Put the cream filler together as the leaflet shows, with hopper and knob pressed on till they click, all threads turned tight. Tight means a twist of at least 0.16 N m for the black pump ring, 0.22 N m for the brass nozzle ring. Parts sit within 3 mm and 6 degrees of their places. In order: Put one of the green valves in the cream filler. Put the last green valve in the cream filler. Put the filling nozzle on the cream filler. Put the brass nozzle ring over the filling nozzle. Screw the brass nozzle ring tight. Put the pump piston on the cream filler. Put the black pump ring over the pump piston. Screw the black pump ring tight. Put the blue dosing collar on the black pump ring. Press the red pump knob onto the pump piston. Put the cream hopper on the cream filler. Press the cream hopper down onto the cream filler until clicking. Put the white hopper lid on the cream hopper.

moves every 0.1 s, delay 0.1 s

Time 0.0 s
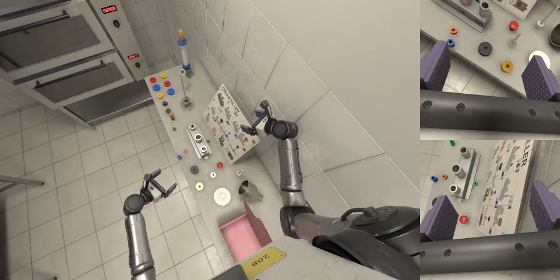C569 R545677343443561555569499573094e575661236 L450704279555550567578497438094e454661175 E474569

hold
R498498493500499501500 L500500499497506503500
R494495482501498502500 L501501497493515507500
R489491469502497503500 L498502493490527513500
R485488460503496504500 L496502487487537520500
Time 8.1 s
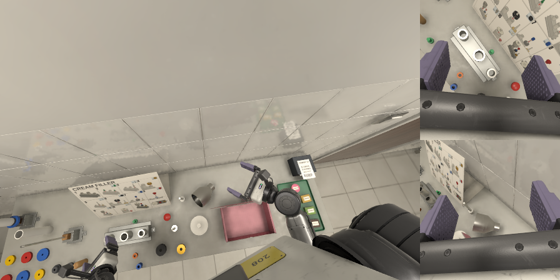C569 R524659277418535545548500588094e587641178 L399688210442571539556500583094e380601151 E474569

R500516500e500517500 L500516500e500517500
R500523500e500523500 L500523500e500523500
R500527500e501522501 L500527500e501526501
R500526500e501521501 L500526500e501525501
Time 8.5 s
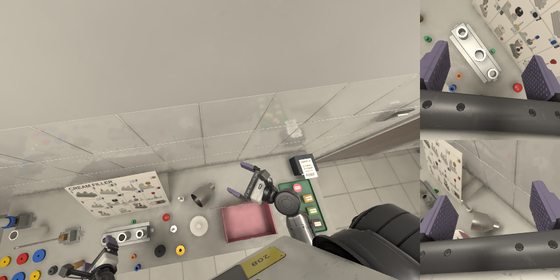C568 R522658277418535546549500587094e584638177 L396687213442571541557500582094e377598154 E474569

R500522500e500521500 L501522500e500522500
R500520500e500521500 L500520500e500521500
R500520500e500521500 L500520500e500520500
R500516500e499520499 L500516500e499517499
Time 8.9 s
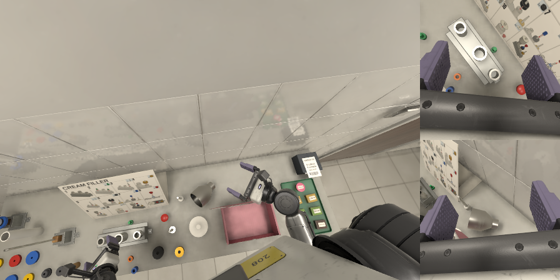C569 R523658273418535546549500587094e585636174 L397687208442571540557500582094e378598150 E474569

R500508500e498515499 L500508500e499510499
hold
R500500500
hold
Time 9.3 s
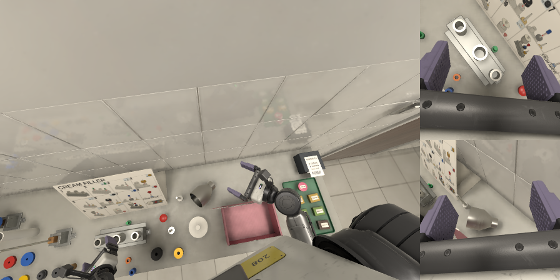C569 R524656274418535546549500587094e585638175 L398685210442571541557500582094e378598151 E474569

hold
hold
E512500
E535500
E568500
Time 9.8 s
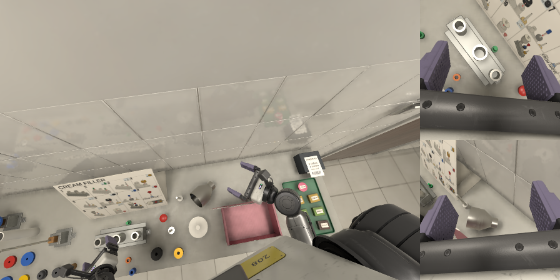C569 R524656274418535546549500587094e585638175 L398685210442571541558500582094e378598152 E475569

E601500
E628500
E646500
E653500
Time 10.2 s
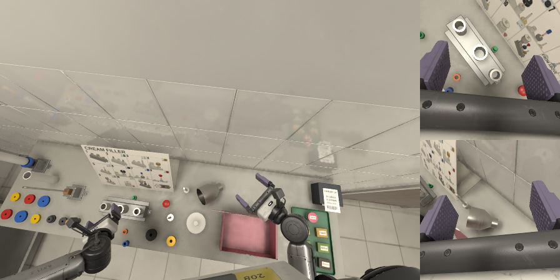C570 R529656263435535568573500569094e559638150 L390685238457571556579500562094e354598188 E495569

E648500
E631500
E603500
E568500
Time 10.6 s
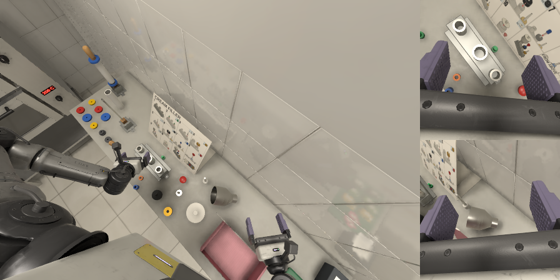C569 R546655241486535593599500514094e506636132 L418684301497571570600500505094e360596281 E531569

hold
hold
hold
hold
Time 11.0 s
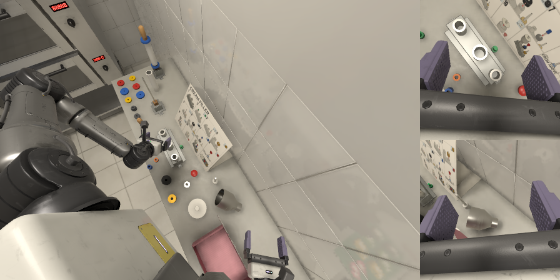C569 R544656228515535593599500484094e472638136 L440685324518571568597500475094e379598322 E545569

hold
hold
L499502501500500500460
L492509506500498500460
L484517512500496500460
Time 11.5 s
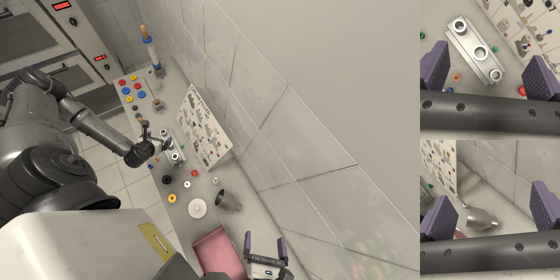C569 R544656228516535592599500483094e471638136 L441686325518571568597500474094e379598323 E545569

L475525518500494500500
L470531522499493500460
L467535523499493500468
L467535524500493500500
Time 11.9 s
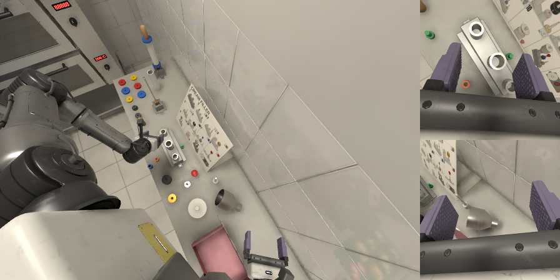C569 R544656228516535592599500483094e471638136 L431696331513571569598500481067e379599322 E545569

L467535523500492501500
L467534523499492501500
L467534523499492500500
L467534523500492500500
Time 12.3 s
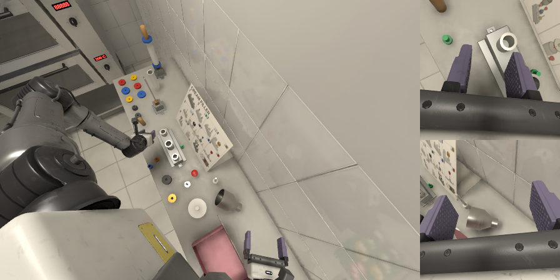C569 R544656228516535592599500483094e471638136 L416712343505572570600500494044e380604320 E545569

L467534523500492500500
L467534523499492500500
L467533523499493500500
L470532521500493501500
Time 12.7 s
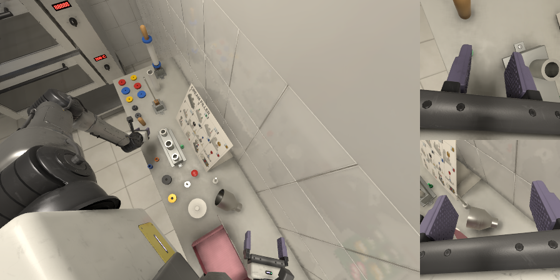C569 R544656228516535592599500483094e471638136 L401727353497572569600499505044e383613317 E545569

L479527514500495501500
L489520507500497500500e513519495
L496511503e509510498
hold
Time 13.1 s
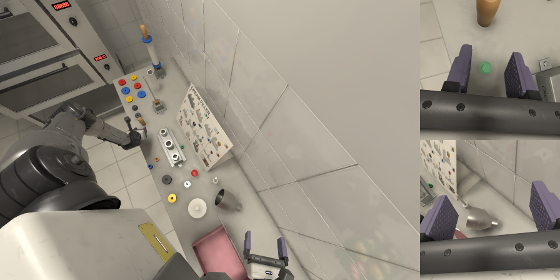C569 R544656228516535592599500483094e471638136 L394737358492572569599500511044e388623314 E545569

L500500500
hold
L500501500500500500485
L500509500
L501517500
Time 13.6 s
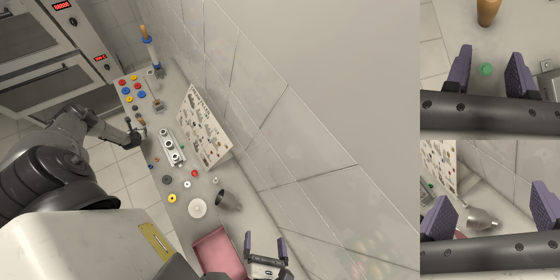C569 R544656228516535592599500483094e471638136 L394738358492572569599500511044e389624313 E545569

L501520499
L501516500
L499508500
L500502500
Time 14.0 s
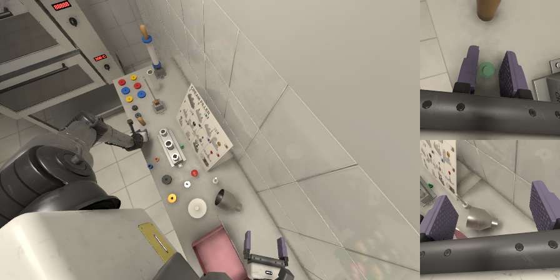C569 R544656228516535592599500483094e471638136 L394745358492572569599500511029e394632309 E545569

hold
L500500500500500501471
hold
hold
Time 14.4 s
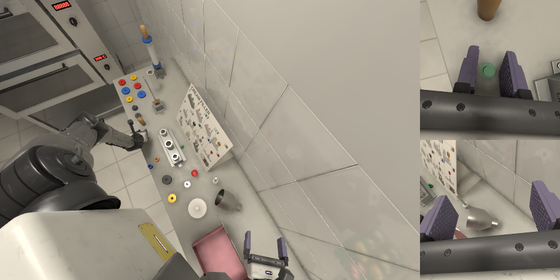C569 R544656228516535592599500483094e471638136 L394745358492572569599500511029e395632309 E545569

hold
hold
hold
hold
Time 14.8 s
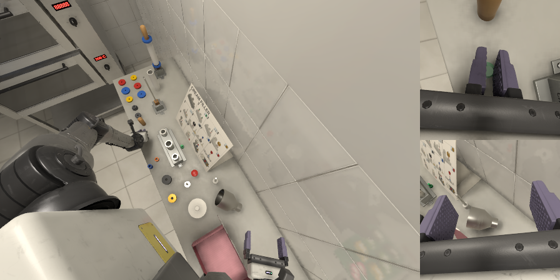C569 R544656228516535592599500483094e471638136 L394745358492572569599501511012e395632309 E545569

hold
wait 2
L504489500
L509477500500502499500
L520469500500505499500
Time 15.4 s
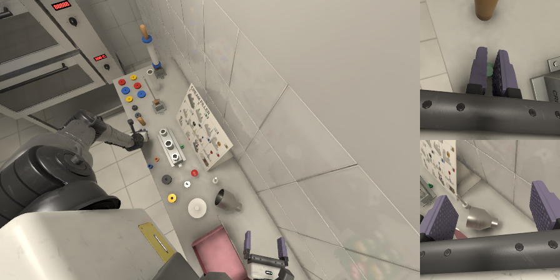C569 R544656228516535592599500483094e471638136 L395743358492572569599501511011e394631310 E545569

L532468498500508500500
L541468497500509500500
L542468498500510500500
L541468498500510500500
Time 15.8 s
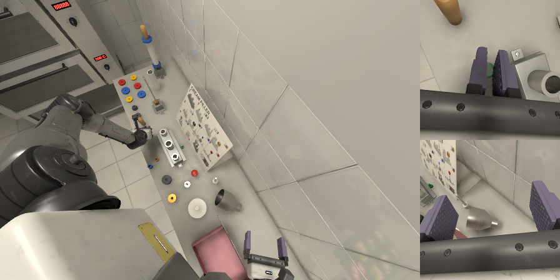C569 R544656228516535592599500483094e471638136 L409729357500572570600500500011e388618317 E545569

L541470497500510500500
L540478497500510500500
L537488498500509499500
L523502498
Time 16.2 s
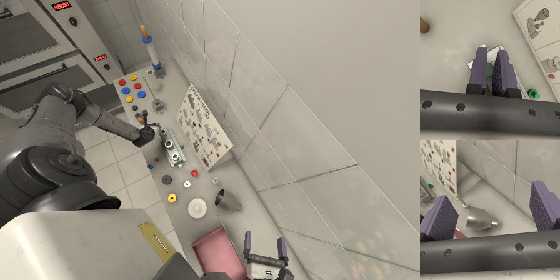C569 R544656228516535592599500483094e471638136 L425718356510572569599501486011e386611322 E545569

L510513499500502500500
L501512499
hold
hold
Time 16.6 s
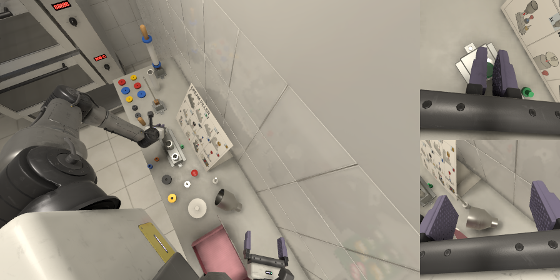C569 R544656228516535592599500483094e471638136 L430722356512572568598500482011e389614322 E545569

hold
L500501500
L500503500
L500504500
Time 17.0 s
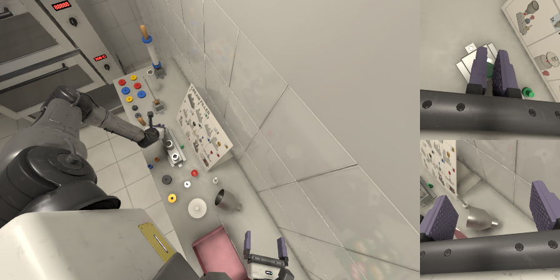C569 R544656228516535592599500483094e471638136 L429722356512572568598500482011e389614322 E545569

L501504500
L500504500
L500504500
L500503500
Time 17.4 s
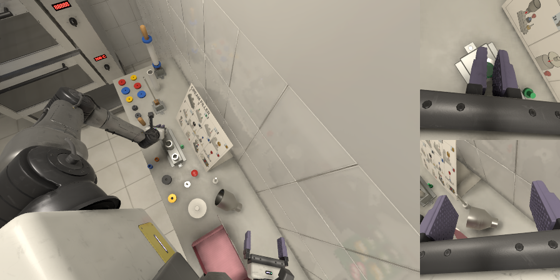C569 R544656228516535592599500483094e471638136 L430724356512572568598500482011e390616321 E545569

hold
hold
hold
L500507500
L500512500500500500510e508508499
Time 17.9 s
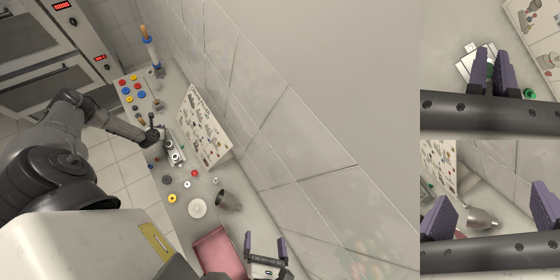C569 R544656228516535592599500483094e471638136 L430724356512572568598500482011e390616321 E545569

L500510500500500500508
hold
hold
L500499500500500500504
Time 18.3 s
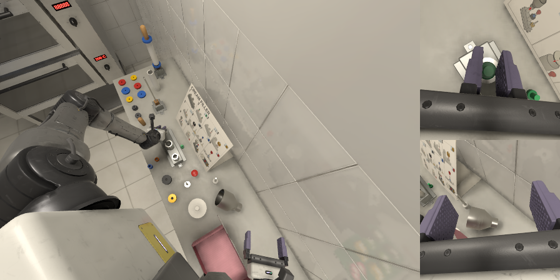C569 R544657228516535592599500483094e471638136 L430727356512572568598500482019e392619321 E545569

L500493500
L499488500
L495488502
L491492502
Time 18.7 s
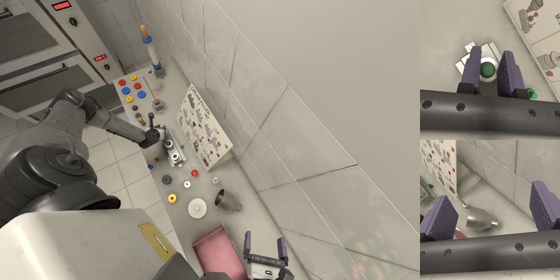C569 R544656228516535592599500483094e471638136 L429724356512572568598500482023e391617321 E545569

L490499502
L491505501
L495511500
L499514500
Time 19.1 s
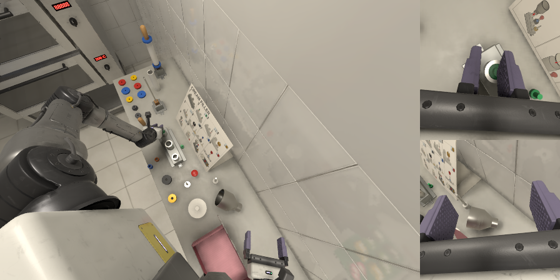C569 R544656228516535592599500483094e471638136 L425724357512572568598500482023e389615321 E545569

L501515499
L501514499
L501512499
L501508500
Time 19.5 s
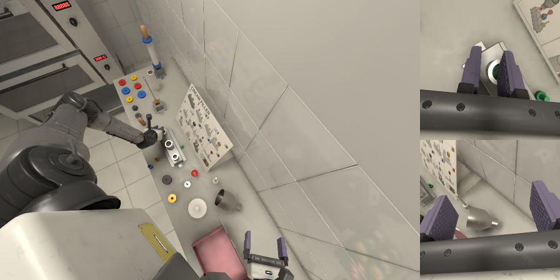C569 R544657228516535592599500483094e471638136 L425730357512572568598500482023e391619319 E545569

L501505500
hold
hold
L502492498500498500500
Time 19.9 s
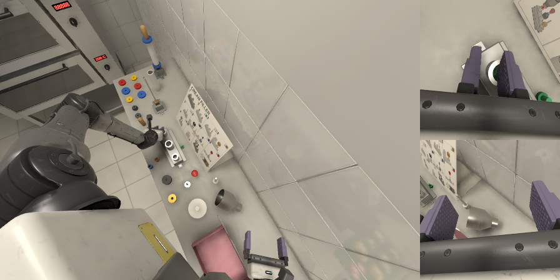C569 R544657228516535592599500483094e471638136 L425731357512572569598500482023e392621319 E545569

L505482497500496500503
L512479495500490500500
L518484491501485500500
L523491487501482500500
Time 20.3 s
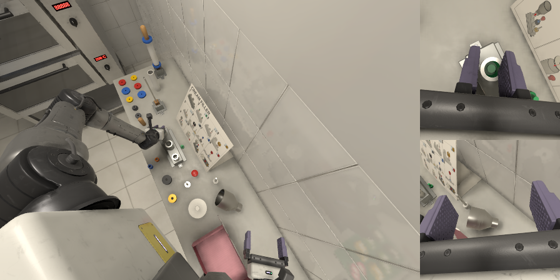C569 R544656228516535592599500483094e471638136 L427725355507572569599500489026e391617320 E545569

L522494485500481500500
L521494487500481500500
L521494487501481501500
L523494485501481501500
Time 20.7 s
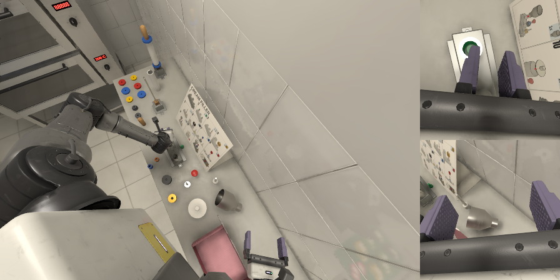C569 R544656228516535592599500483094e471638136 L438721349486571569598500520026e395621320 E545569

L524495484501482500500e520515499
L523498485501482500500
L521502487500481500500
L517508488500481500500
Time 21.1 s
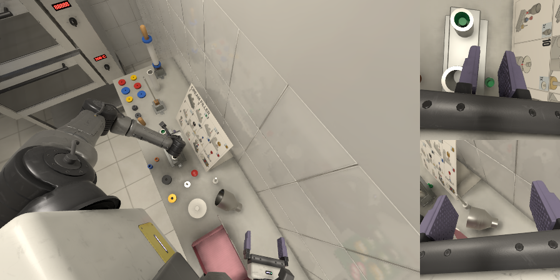C569 R544656228516535592599500483094e471638136 L447719343468570563589500545026e403628319 E545569

L514515490501482500500
L511528492501488501500
L509538493500495500500
L505535496
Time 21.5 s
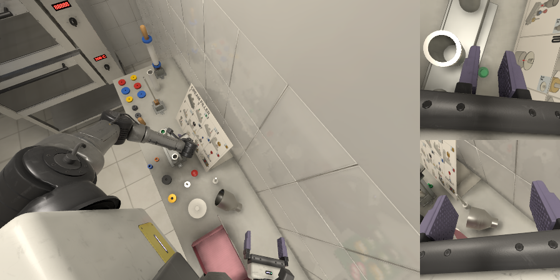C569 R544656228516535592599500483094e471638136 L453728339454570555577500563026e414637314 E545569

L501525499500500500500
L500513501
hold
hold
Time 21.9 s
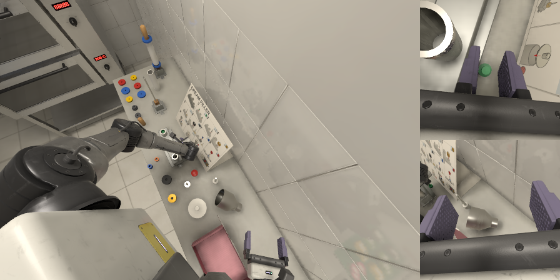C569 R544656228516535592599500483094e471638136 L454737338454570555577500564026e421643309 E545569

hold
L500509500500500500497
L500517500500499500500
L500519499
L500514500
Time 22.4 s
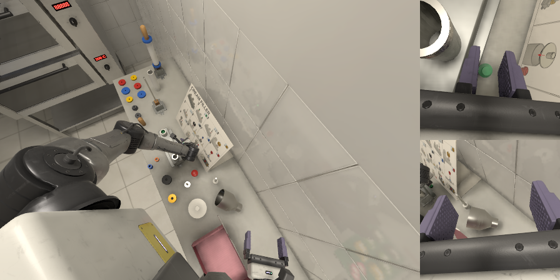C569 R544656228516535592599500483094e471638136 L454741338454570555577500564026e424645307 E545569

L500508500
hold
L500500500
L499500500500500500476
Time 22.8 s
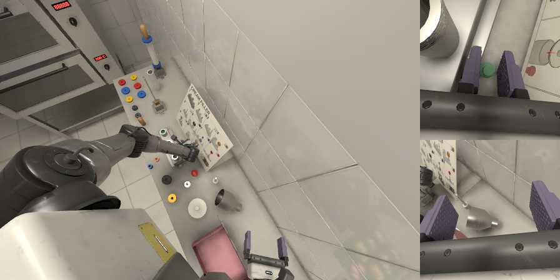C569 R544656228516535592599500483094e471638136 L454745338454570555576500564023e427647305 E545569

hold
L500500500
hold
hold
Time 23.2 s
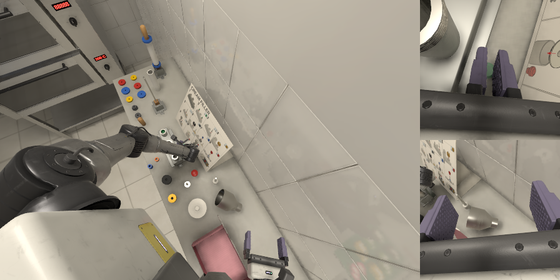C569 R544656228516535592599500483094e471638136 L454745338454570555576500564011e427647305 E545569

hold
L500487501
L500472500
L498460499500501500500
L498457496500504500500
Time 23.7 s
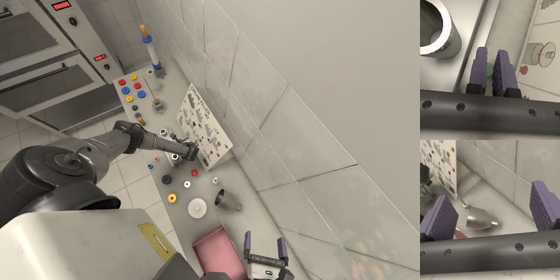C569 R544656228516535592599500483094e471638136 L454737338454570555577500564012e423644308 E545569

L499464493500510500500
L499475492500515500500
L498482489500518500500e483485510
L498486486500519500500
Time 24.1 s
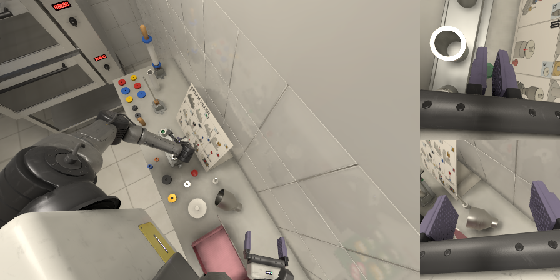C569 R544656228516535592599500483094e471638136 L454724336462570560584500554011e411637314 E545569

L497489484500519500500
L497492482500519500500
L497495482500519501500
L498497483500519500500
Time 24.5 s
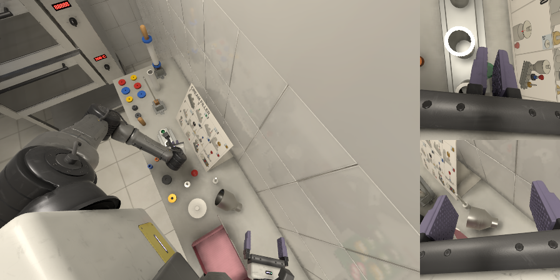C569 R544656228516535592599500483094e471638136 L452719328482570569597500525011e405631316 E545569

L497497484500519500500
L497497484500519500500
L498499484500518500500
L498503484500517500500
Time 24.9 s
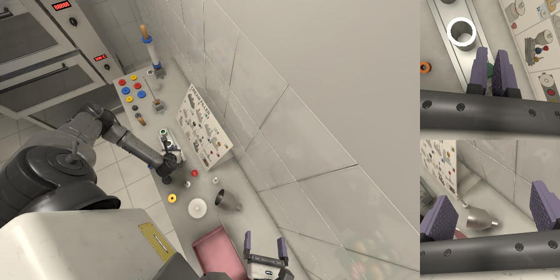C569 R544656228516535592599500483094e471638136 L451718321502570571600500498011e400629317 E545569

L498507489500513500500
L499509495500508500500
L501506498
hold
